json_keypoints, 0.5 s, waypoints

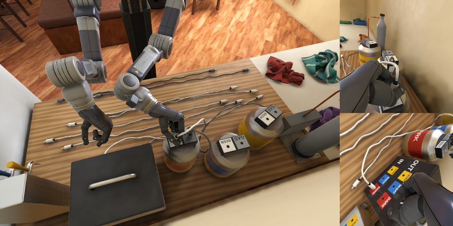R 646 -273 215, 47 -54 -70, 16 83 -53, 12, tips 15 28 125, 15 66 126, 7 43 74, -10 40 66, -22 39 60. L 722 -10 221, 75 3 -67, -9 -99 -14, 0, tips 28 -45 120, 17 -49 124, 7 -45 62, -10 -44 55, -22 -42 50. Base. Camera 911 -91 736, -50 15 -85, 28 96 0
{"right": {"points": [589.6, -207.7, 298.6, 643.0, -285.8, 223.1, 648.2, -259.6, 206.3], "thumb": [15.0, 27.8, 124.6], "index": [14.9, 65.8, 125.8], "middle": [6.5, 43.1, 73.7], "ring": [-10.1, 40.0, 66.3], "little": [-21.6, 38.7, 59.9]}, "left": {"points": [632.3, -12.9, 300.6, 721.0, -19.5, 219.4, 722.7, 0.3, 222.2], "thumb": [27.5, -45.5, 120.3], "index": [17.2, -48.6, 123.6], "middle": [6.7, -45.5, 62.1], "ring": [-10.0, -43.6, 55.3], "little": [-21.9, -41.6, 50.3]}, "base": [0.0, 0.0, 0.000]}

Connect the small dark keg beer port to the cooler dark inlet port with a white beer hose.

{"right": {"points": [589.7, -207.8, 298.5, 643.1, -285.8, 223.0, 648.2, -259.7, 206.2], "thumb": [15.2, 27.9, 124.6], "index": [14.8, 65.5, 125.7], "middle": [6.5, 43.2, 74.0], "ring": [-10.2, 39.9, 66.3], "little": [-21.3, 38.7, 59.9]}, "left": {"points": [623.7, -24.8, 286.4, 725.0, -16.1, 222.0, 725.9, 2.6, 229.0], "thumb": [21.7, -51.6, 119.3], "index": [18.7, -42.2, 120.8], "middle": [6.7, -44.6, 62.6], "ring": [-10.7, -43.1, 55.5], "little": [-21.2, -40.8, 51.0]}, "base": [0.1, 0.0, 0.000]}
